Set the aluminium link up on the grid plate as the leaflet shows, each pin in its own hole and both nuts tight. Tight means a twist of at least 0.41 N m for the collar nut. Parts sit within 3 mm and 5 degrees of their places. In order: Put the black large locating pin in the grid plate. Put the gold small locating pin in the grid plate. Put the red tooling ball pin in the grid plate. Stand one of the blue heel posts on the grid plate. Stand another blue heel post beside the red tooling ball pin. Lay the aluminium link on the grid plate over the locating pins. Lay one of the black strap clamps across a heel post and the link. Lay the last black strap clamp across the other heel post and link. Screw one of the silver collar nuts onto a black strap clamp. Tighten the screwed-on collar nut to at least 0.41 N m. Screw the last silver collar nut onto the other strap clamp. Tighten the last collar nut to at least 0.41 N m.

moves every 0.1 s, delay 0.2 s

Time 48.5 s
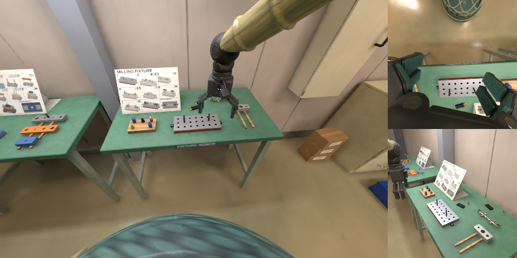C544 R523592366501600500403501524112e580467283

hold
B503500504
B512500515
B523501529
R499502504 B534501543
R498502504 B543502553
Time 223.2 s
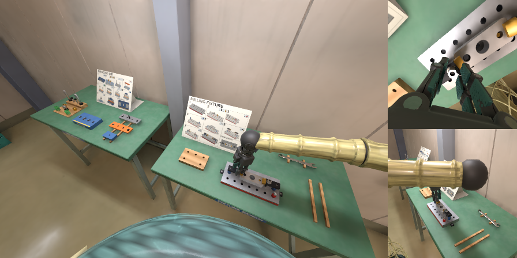C544 R562676351501600500539500408028e663583295

R500499500500453500500
R500500500500458500500e500493501
R499499500500469500500
R499500499500486500500
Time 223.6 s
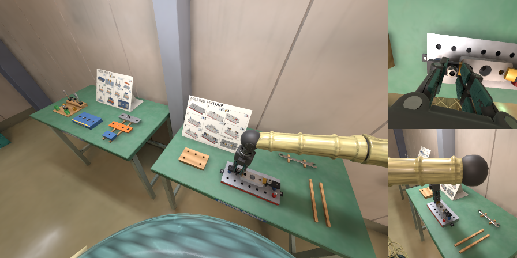C544 R562675352501600500590500457028e662579296

R500500500500497500500
hold
hold
R500500500500503500480
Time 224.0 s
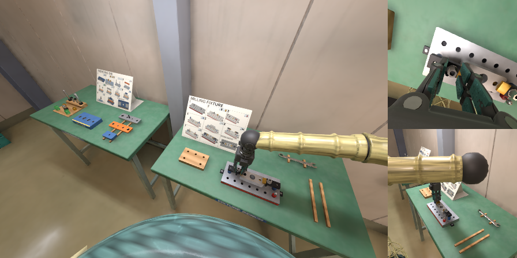C544 R562676351501600500595499469028e662578296

R500500501500508500500
R499499501500520500500
R500499501500532500500
R500499501500542500500
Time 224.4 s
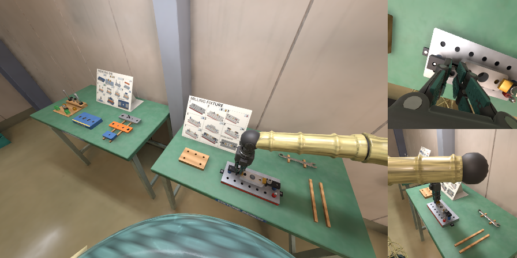C544 R562676352500600500589500455013e662578297

R500499501500548499500
R500499501500551499500
R500499501501552500500
R500499501501552500500
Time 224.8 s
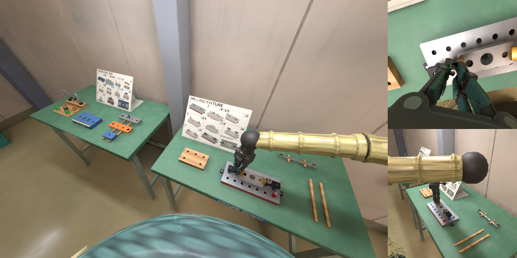C544 R562676352501600500540500408013e661577297

R500499501500552500500
R500499501500552499500
R500499501500551499500
R501499501500552500500
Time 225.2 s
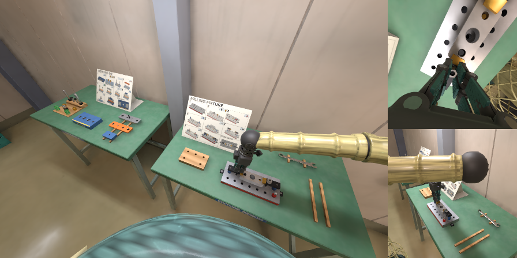C544 R562676351501600500455500411013e661577297

R501499501501552500500
R501499501501552500500
R501499501500551500500
R501499501500551500500
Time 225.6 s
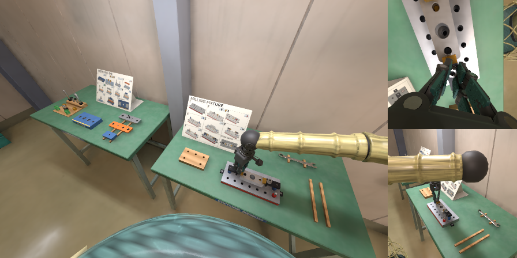C544 R562676351501600500408501460013e661577297

R501499501500552500500
R501499501500552500500
R501499501500551499500
R501499501500552499500
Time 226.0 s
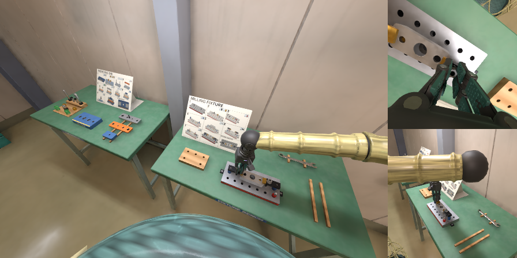C544 R562676351500600500406500535013e661577297

R501499501500552500500
R501499501501548500500
R501499501501541500515
R501499501500525499500
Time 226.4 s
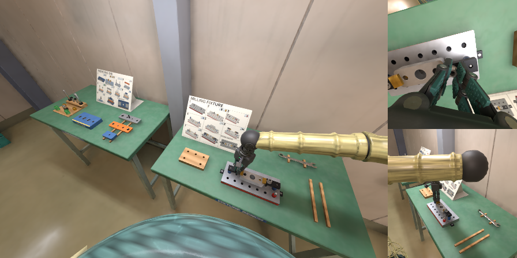C544 R562676351500600500456500590013e661576297

R500499500500507499500
R499500500500489500500
R499500500500473500500
R499500500500462500500
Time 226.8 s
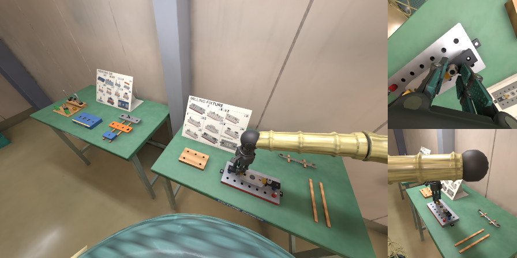C544 R562676352501600500470500595028e661575297

R499500500500454500500
R499499500500450500500
R500499499500449500500
R500499500500449500500
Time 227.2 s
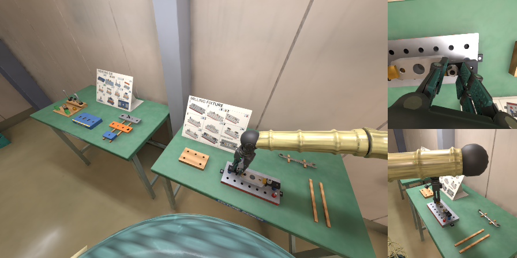C544 R562676352501600501417500556028e659570299

R500500500500449500500
R500500500500449500500
R499499500500449499500
R499499500500449499500e518560483
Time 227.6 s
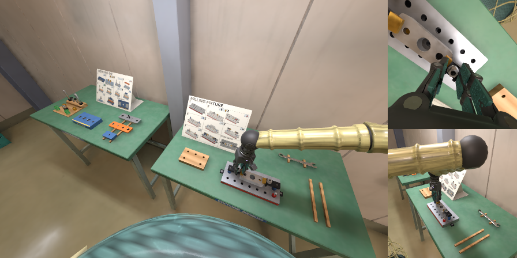C544 R562676352500600501402501482028e657564301

R500500500499449500500e527603468
R505502500499442500500e521579473
R506502500500434500500e511543483
R502501500500434500500e505513493
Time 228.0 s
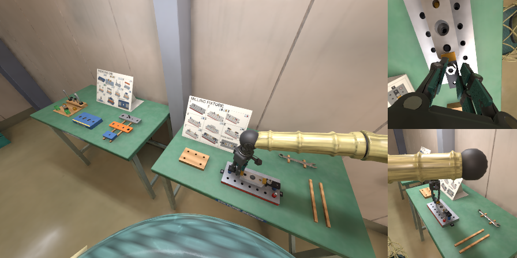C544 R561677352500600500441500419028e661583296

R499500500501438500500
R499499500501443500500e500492501
R500499500500447500500e498492503
R500501500500449500500e498493503
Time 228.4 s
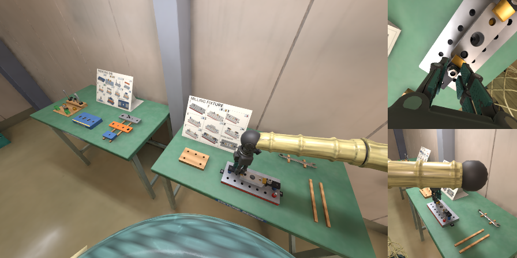C544 R562676352500600500517500401028e663583295

R499499501500449500500e498493503
R499500499500449499500
R500500499500449500500e498491503
R500499500500449500500e500494501
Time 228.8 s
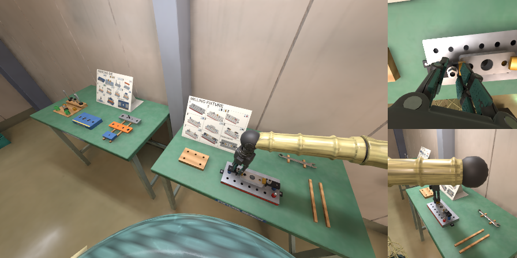C544 R562676352501600500587499450028e662580296

R500500500500449500500
R499500500500449500500e499492502
R499499500500449500500
R500499499500450500500e499493501
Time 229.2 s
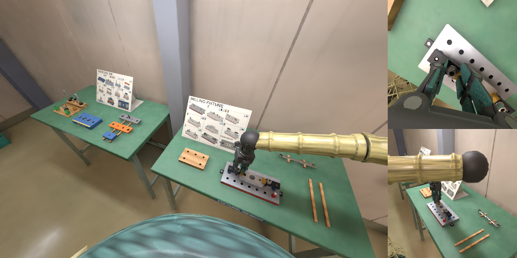C544 R562677352501600500599499516028e661577297

R500499500500460500500
R500500500500480500500
hold
hold
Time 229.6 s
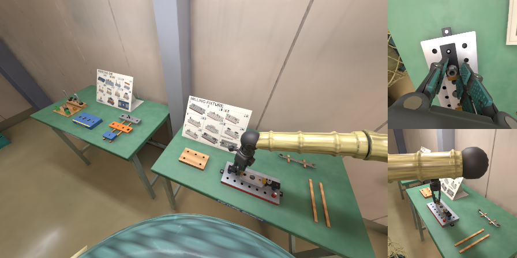C544 R562676352501600501575499566028e660574298

R498500500500503500480
R498500500500508500500e499504501
R499500500500519500500
R500500500500531500500e500506499
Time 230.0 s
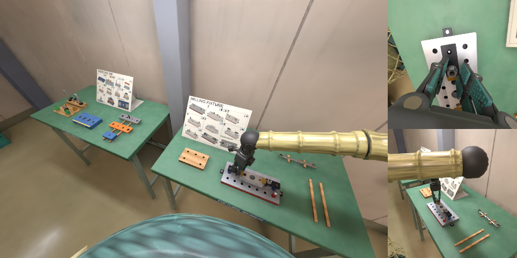C544 R562677352501600500578499562016e660575298

R500500500500541500500e501509498
R499500501500548500500e502508498
R499500501500550500500e502508498
R499500501500550500500
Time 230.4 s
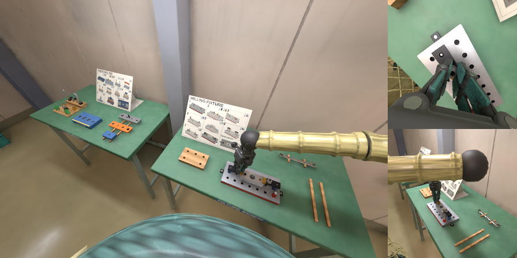C544 R562676351501600500600499508013e661577297

R499500501500550500500
R499500501500551500500
R499500501500550500500
R499500501500550500500
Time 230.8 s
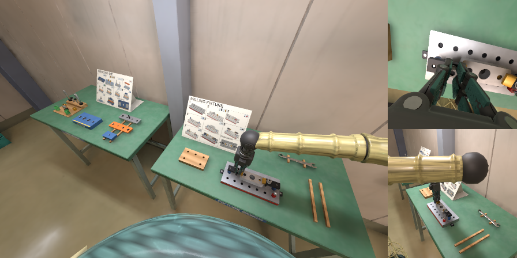C544 R562677352501600500578500437013e661578297

R499500501500550500500
R499500501500550500500
R499500501500551500500
R499500501500550500500
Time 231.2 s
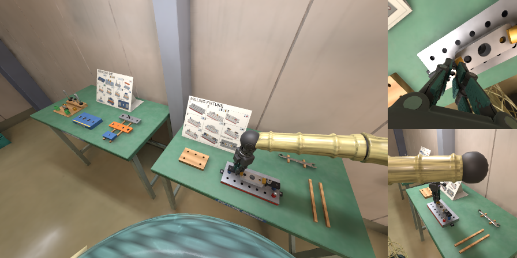C544 R562677352501600500513500401013e661578297

R499500501500550500500
R499500501500550500500
R499500501500551500500
R499500501500551500500
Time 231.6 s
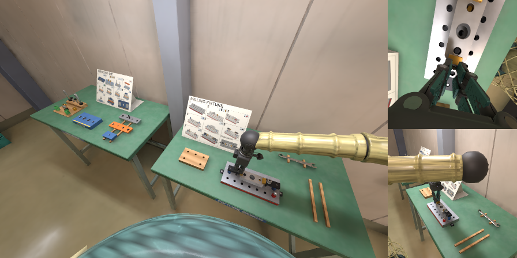C544 R562677352501600500441500419013e661577297

R499500501500551500500
R499500501500551500500
R499500501500551500500
R499500501500552500500
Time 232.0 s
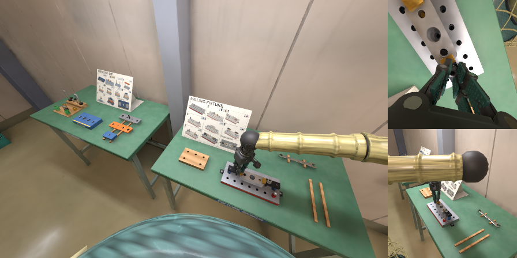C544 R562677352501600500402501481014e661577297

R499500501501553500500
R499500501501553500500
R499500501500551500500
R499500501500544500500
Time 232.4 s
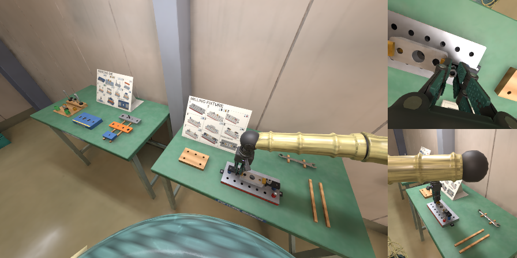C544 R562677352501600501416501554014e661577297

R499500501500534500500
R499500501500521500500
R499500501501511500500
hold
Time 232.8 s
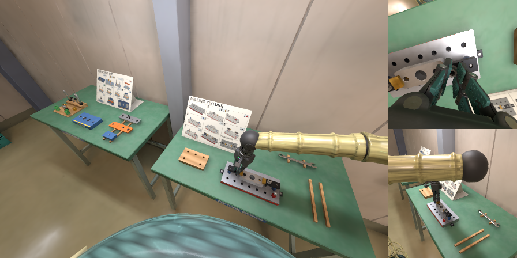C544 R562677352501600500447500585013e661577297

hold
R499500501501506500515
hold
hold
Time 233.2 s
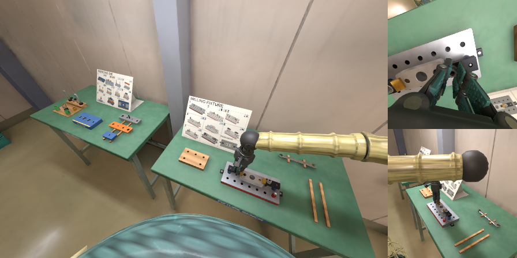C544 R562677352501600500448500585014e661577297

hold
R500498499
R500493500500501500500
R500486500500500500540
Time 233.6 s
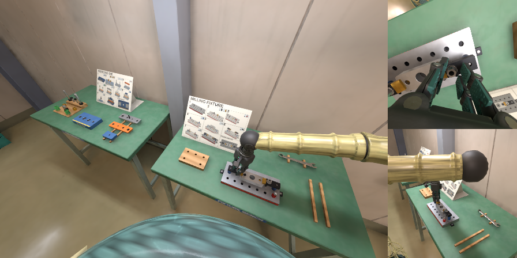C544 R562676352501600501452500588028e661577297

R500478499500500500540
R499472497500500500540e505487493
R499466493500500500531e504485492
R499464489e505483490
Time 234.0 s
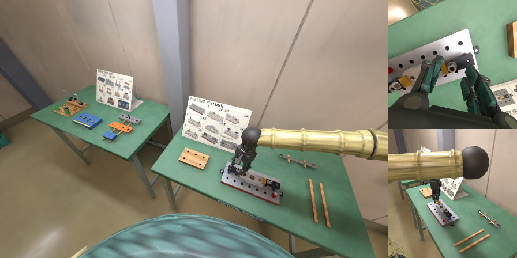C544 R562667351501600501452499588072e662572295

R499463487e504482490
R499465487e504483490
R499472491e502486493
R499482494e500490496
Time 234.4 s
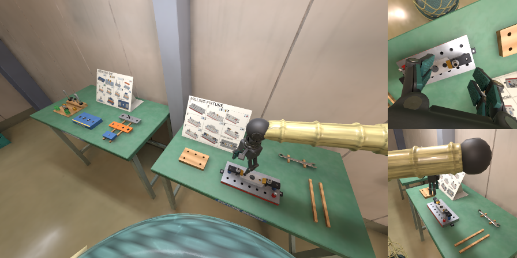C544 R562650346501600501452499588080e665565290

R500492497e500496498
R500497499
hold
hold
